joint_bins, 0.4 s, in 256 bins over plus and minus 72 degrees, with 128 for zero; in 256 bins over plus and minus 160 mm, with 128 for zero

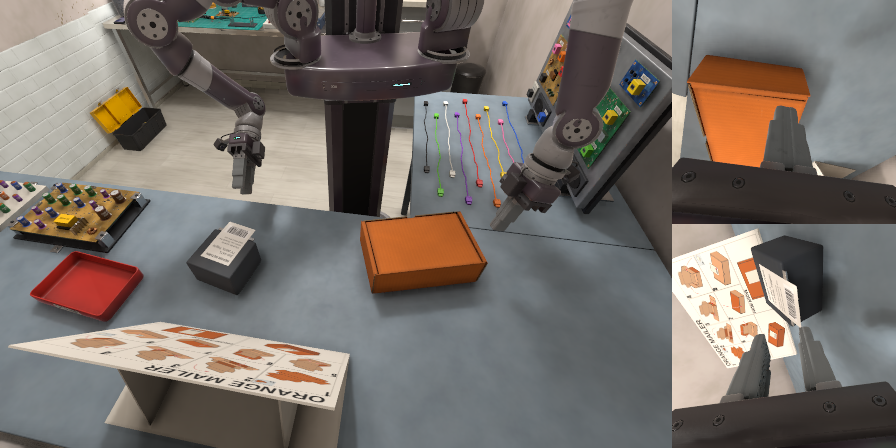R joints 67 62 36 123 -53 -85 -117, 314 -335 139, 89 -6 -46, -44 19 -88, 32. L joints 15 54 1 103 42 26 -141, 487 238 155, 12 -27 -96, 99 8 10, 0. Torso joints 787. Base. Camera 913 -120 659, -66 2 -75, 4 100 -2

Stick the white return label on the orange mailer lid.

129 139 127 114 118 128 129 86 128 128 128 128 128 128 128 0 128 128 128 128
